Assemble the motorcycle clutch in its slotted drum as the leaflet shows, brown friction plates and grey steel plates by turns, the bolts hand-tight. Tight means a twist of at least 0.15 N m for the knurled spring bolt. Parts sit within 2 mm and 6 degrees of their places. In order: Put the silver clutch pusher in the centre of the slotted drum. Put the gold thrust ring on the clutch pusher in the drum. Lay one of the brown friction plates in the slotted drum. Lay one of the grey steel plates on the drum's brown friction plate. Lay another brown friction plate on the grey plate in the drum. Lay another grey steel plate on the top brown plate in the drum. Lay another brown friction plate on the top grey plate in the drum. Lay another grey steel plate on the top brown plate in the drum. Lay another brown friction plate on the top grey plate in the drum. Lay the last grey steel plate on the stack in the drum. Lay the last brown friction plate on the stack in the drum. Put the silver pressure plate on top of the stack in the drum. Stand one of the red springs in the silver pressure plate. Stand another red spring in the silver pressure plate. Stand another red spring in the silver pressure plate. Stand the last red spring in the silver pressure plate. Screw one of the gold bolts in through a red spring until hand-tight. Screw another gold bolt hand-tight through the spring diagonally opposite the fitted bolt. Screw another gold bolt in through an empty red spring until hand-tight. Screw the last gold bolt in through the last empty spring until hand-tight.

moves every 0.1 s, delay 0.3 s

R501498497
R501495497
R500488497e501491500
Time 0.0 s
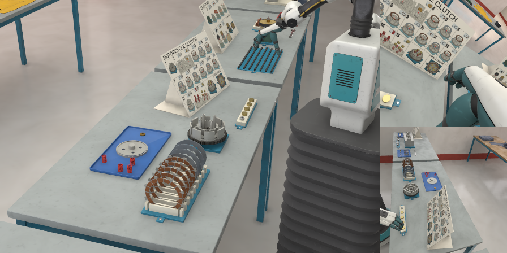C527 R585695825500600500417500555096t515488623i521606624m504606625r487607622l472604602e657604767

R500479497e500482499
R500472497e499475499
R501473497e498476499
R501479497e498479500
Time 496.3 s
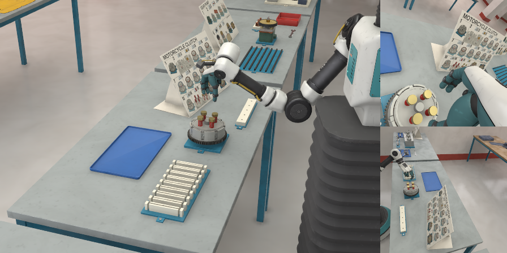C527 R518702717500600500456500590060t516509624i524584625m507585625r490540566l479539559e595696679

hold
hold
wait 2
R500498498
hold
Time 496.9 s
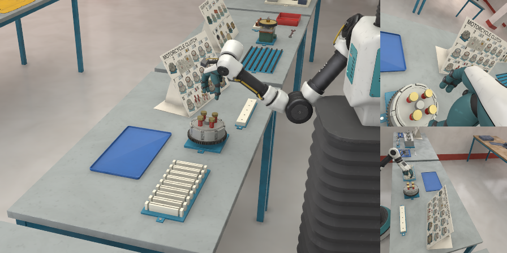C527 R519700715500600500450500587060t516509624i524584625m507585625r490540566l479539559e595696678

hold
R501498499
hold
hold
hold
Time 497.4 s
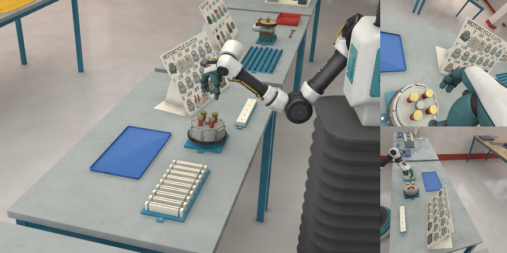C527 R519700715500600500450500587060t516509624i524584625m507585625r490540566l479539559e595696677

hold
hold
hold
hold
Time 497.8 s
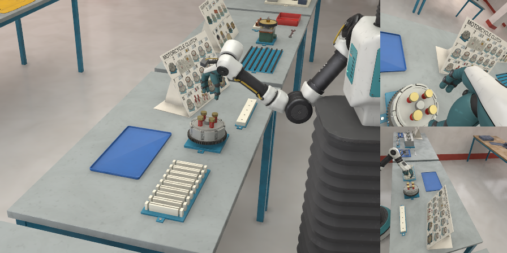C527 R519700715500600500450500587060t516509624i524584625m507585625r490540566l479539559e595696677

hold
hold
hold
hold
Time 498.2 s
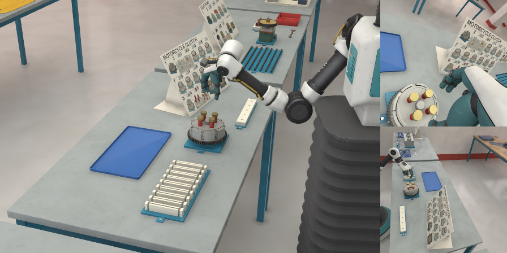C527 R519700715500600500450500587060t516509624i524584625m507585625r490540566l479539559e595696677

done
